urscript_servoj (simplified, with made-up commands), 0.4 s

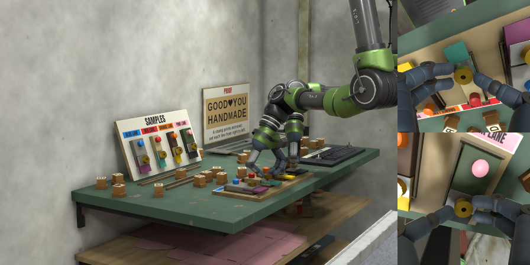R joints -34 -10 100 36 -85 97, 320 9 39, 3 -6 -100, 42 -90 6, 23, tips 0 -21 129, 12 19 130, -12 19 130. L joints -22 -23 111 -37 -86 -92, 318 189 40, -2 -5 -100, 43 90 -6, 25, tips 0 21 129, 12 -21 131, -12 -20 131. Torso joints 816. Base. Camera -468 1648 435, 57 -81 -16, -82 -58 -1
right: servoj([-0.5951, -0.1683, 1.7471, 0.6275, -1.4811, 1.7003])
right: rq_move(208)
right: set_thumb([0.000, -0.021, 0.129])
right: set_index([0.012, 0.019, 0.130])
right: set_middle([-0.012, 0.019, 0.130])
left: servoj([-0.3794, -0.4058, 1.9367, -0.6429, -1.4932, -1.5971])
left: rq_move(205)
left: set_thumb([0.000, 0.021, 0.129])
left: set_index([0.012, -0.021, 0.131])
left: set_middle([-0.012, -0.020, 0.131])
set_torso([0.816])
set_base([0.000, 0.000, 0.0000])

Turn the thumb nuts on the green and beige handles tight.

right: servoj([-0.6225, -0.0461, 1.6231, 0.5460, -1.9363, 1.0465])
right: rq_move(213)
right: set_thumb([0.000, -0.022, 0.129])
right: set_index([0.012, 0.015, 0.130])
right: set_middle([-0.012, 0.016, 0.130])
left: servoj([-0.3311, -0.2840, 1.8463, -0.5297, -1.9627, -0.9760])
left: rq_move(222)
left: set_thumb([0.000, 0.017, 0.129])
left: set_index([0.012, -0.016, 0.131])
left: set_middle([-0.012, -0.016, 0.131])
set_base([0.000, 0.000, 0.0001])
